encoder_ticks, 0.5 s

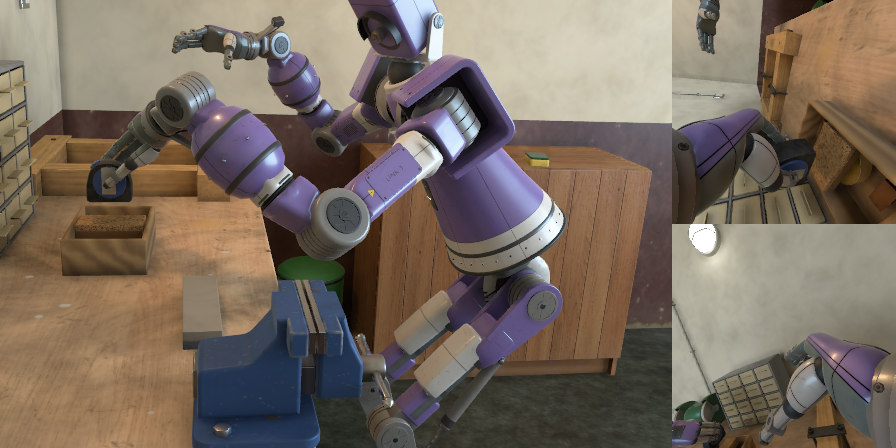R joints 54 57 18 123 -94 53 -125, 500 -240 312, 37 86 -35, 89 -22 41, 96, tips 15 -12 123, 21 106 124, 4 106 125, -13 107 122. L joints 84 36 -17 92 74 -80 -81, 644 198 136, 71 -3 -70, 5 100 0, 27, tips 16 -24 124, 21 -66 126, 4 -65 126, -13 -64 122. Torso joints 358. Camera 484 1456 438, -16 -94 -29, -99 16 5
2663,2698,2254,3448,976,2655,629,96,15,-12,123,21,106,124,4,106,125,-13,107,122,3002,2455,1850,3096,2894,1134,1131,27,16,-24,124,21,-66,126,4,-65,126,-13,-64,122,358

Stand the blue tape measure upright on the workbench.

2662,2698,2256,3448,977,2656,628,96,15,-12,123,21,106,124,4,106,125,-13,107,122,2992,2517,1904,3016,2968,1109,1017,11,14,-47,117,20,-53,122,4,-59,124,-12,-61,121,358
